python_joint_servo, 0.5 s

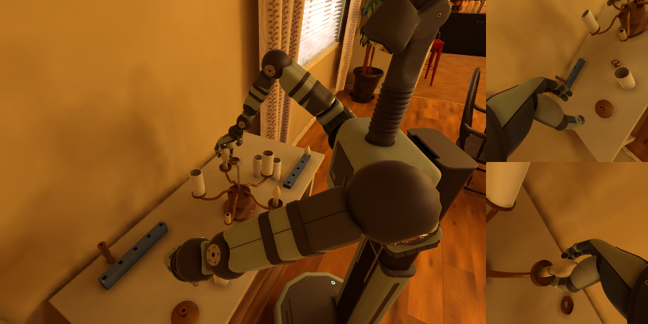R joints 134 14 -29 111 -20 14 -10, 496 -401 969, -1 0 -100, 97 -25 -1, 39, tips 13 13 104, 20 65 106, 5 65 106, -8 34 55. L joints 151 28 2 104 -7 -26 -58, 524 240 1090, -1 1 -100, -71 71 1, 42, tips 13 -12 104, 20 -66 106, 5 -67 106, -8 -34 55. Torso joints 792. Base. Camera 380 552 1642, 3 -80 -60, -100 -2 -2
right.servo_j([2.337, 0.236, -0.508, 1.936, -0.341, 0.244, -0.173])
right.gripper.move(0.039)
right.move_thumb(0.013, 0.013, 0.104)
right.move_index(0.020, 0.065, 0.106)
right.move_middle(0.005, 0.065, 0.106)
right.move_ring(-0.008, 0.034, 0.055)
left.servo_j([2.628, 0.490, 0.027, 1.812, -0.129, -0.450, -1.012])
left.gripper.move(0.042)
left.move_thumb(0.013, -0.012, 0.104)
left.move_index(0.020, -0.066, 0.106)
left.move_middle(0.005, -0.067, 0.106)
left.move_ring(-0.008, -0.034, 0.055)
torso.move(0.792)
base.move(0.000, 0.000, 0.000)

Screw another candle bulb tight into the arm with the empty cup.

right.servo_j([2.151, 0.527, -0.569, 1.401, -0.998, -0.425, -1.027])
right.gripper.move(0.040)
right.move_thumb(0.012, 0.013, 0.105)
left.servo_j([2.627, 0.489, 0.027, 1.811, -0.128, -0.450, -1.012])
left.move_ring(-0.008, -0.034, 0.056)
